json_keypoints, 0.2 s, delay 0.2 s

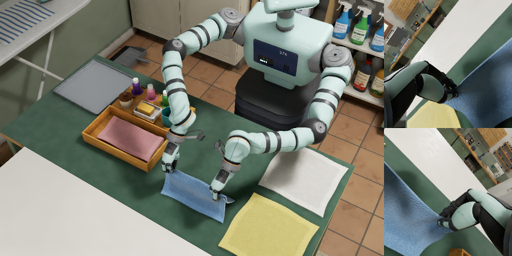R 706 -98 98, 0 1 -100, 100 -2 0, 0, tips 13 29 105, 18 41 105, 5 41 104. L 710 91 98, 0 0 -100, -100 2 0, 1, tips 12 -30 105, 19 -42 106, 4 -44 106. Base. Camera 1425 479 1333, -56 -37 -74, -54 84 -2
{"right": {"points": [705.6, -99.1, 217.7, 695.9, -98.3, 97.7, 715.9, -98.6, 97.7], "thumb": [13.2, 29.0, 105.2], "index": [17.9, 41.3, 105.2], "middle": [5.3, 40.6, 104.4]}, "left": {"points": [709.7, 91.3, 217.5, 699.7, 91.3, 97.5, 720.5, 90.9, 97.6], "thumb": [12.3, -29.6, 104.9], "index": [18.8, -42.3, 105.5], "middle": [3.5, -43.7, 105.5]}, "base": [0.0, 0.0, 0.000]}

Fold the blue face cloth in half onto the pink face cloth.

{"right": {"points": [701.7, -99.4, 269.8, 691.8, -98.7, 149.8, 711.8, -98.6, 149.8], "thumb": [15.4, 57.1, 92.7], "index": [15.6, 23.7, 96.1], "middle": [4.4, 33.8, 100.8]}, "left": {"points": [700.9, 91.3, 270.2, 691.3, 91.1, 150.1, 711.3, 91.3, 150.2], "thumb": [15.2, -56.7, 92.9], "index": [15.2, -24.6, 96.4], "middle": [4.0, -35.3, 101.2]}, "base": [0.0, 0.2, 0.000]}
